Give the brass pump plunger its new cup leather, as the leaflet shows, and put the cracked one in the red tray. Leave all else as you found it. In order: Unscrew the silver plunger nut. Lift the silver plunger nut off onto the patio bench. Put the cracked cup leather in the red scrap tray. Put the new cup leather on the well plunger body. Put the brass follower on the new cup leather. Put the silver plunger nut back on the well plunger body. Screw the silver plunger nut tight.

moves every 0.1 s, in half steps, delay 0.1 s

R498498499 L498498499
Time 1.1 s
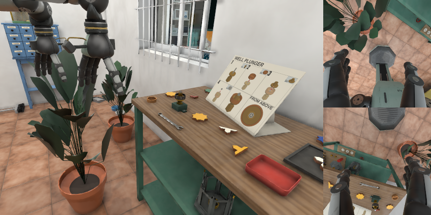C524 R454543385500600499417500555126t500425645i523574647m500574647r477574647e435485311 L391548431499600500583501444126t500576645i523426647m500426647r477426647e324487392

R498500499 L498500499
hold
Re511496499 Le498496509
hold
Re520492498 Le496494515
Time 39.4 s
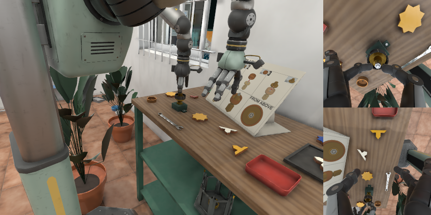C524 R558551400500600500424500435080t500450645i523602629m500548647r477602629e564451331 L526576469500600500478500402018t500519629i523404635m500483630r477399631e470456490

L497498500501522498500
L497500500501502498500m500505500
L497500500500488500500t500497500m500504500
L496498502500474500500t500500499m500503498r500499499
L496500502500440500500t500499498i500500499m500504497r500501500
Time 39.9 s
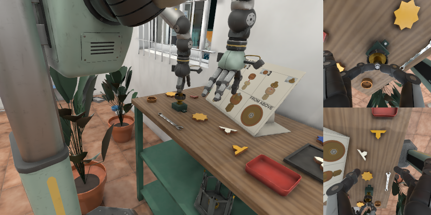C524 R558551400500600500424500435080t500450645i523602629m500548647r477602629e564451331 L527575469500600500467500405008t500515629i523399631m500488631r477399631e470455489

L497500500500406500500t500497498i500501501m500505497r500501501
L497500500500392500500i500501501r500501500
L496500499500388500500t500495498m500506498r500500499
L496500499500386500500i500501500r500501500
L497500500500388500500t500495498i500501501m500507497r500504503
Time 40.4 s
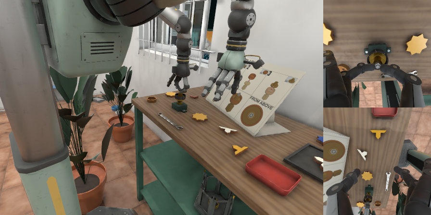C524 R558551400500600500424500435080t500450645i523602629m500548647r477602629e564451331 L526575469500600500549500413008t500515628i523401633m500489630r477402633e468462494

L497500500500390500500t500494497i500502501m500508496r500503503
L496500499500388500500i500504503m500509496r500503503
L497500500500388500500t500493496m500510495r500505503e498530509
L497500500500388500500i500505504m500511494r500504503
L497502500500390500500t500492496i500505503m500512494r500504502
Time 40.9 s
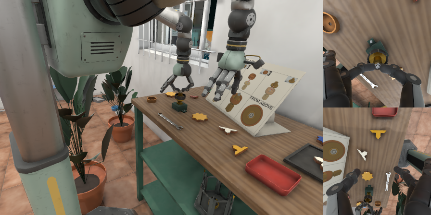C524 R558551400500600500424500435080t500450645i523602629m500548647r477602629e564451331 L526575468500600500600500500008t500515629i523405635m500489630r477407636e466471499

L497502500500388500500r500504502e502516501
L497500500500388500500t500491495i500503502m500513493r500504503e500500500
L497502500500390500500i500504503m500514493r500504502e501498498
L497502500500388500500t500490494i500505503m500515491r500504502e500502500
L497502500500388500500i500504502m500516491r500504502e505504497
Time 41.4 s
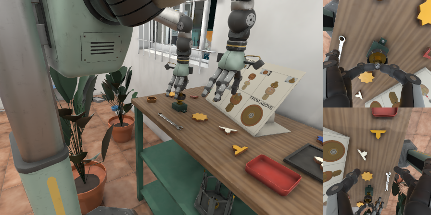C524 R558551400500600500424500435080t500450645i523602629m500548647r477602629e564451331 L526575468500600500557500582008t500514629i523410639m500489630r477412640e466474499

L497500500500388500500t500489494i500503501r500504502e504508498
L497502500500388500500t500489493i500504502m500517490r500504502e500500500
L496502502500390500500i500505503r500504502e501502498
L497500500500388500500i500505502r500504502e500500500
L497502500498386499500i500504502m500516491e500502500
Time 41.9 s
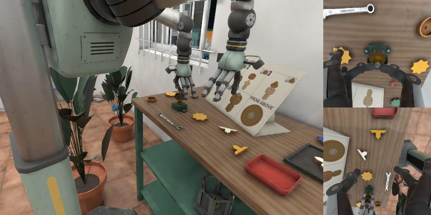C524 R558551400500600500424500435080t500450645i523602629m500548647r477602629e564451331 L527575468500600500447500585008t500514629i523418643m500489630r477419643e466474499

L496502502498388499500t500490494e501496498
L496500502500388500500
L496502502500394500500e505504497
L497502500500416500500e501494498
L497502500500444500500
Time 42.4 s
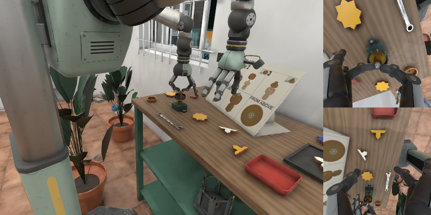C524 R558551400500600500424500435080t500450645i523602629m500548647r477602629e564451331 L527575468500600500400500496008t500514629i523422645m500489630r477421645e466474499

L497502500500472500500
hold
hold
L497504500498504499500t500492496m500512494
L497504500498508499500t500497498m500504498
